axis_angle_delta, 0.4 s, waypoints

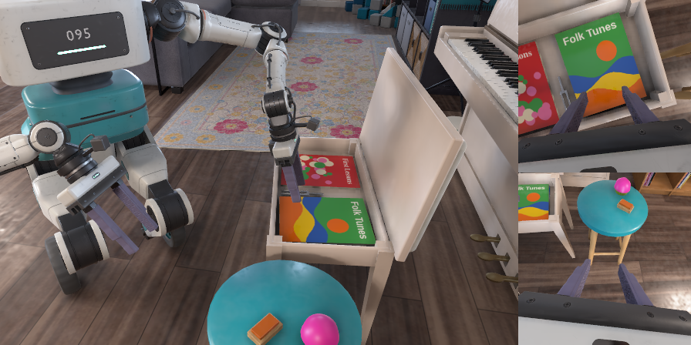R 443 -32 558, 51 36 -78, 58 -82 0, 60. L 415 419 471, 22 16 -96, 67 -74 3, 74. Camera 1058 -162 1106, -68 47 -56, 57 82 0

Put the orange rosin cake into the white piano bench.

right position: 0.0 0.0 0.0
left position: 9.4 -10.4 3.9; rotation: 0.34 -0.58 -0.74 13.5; gripper: 8.4
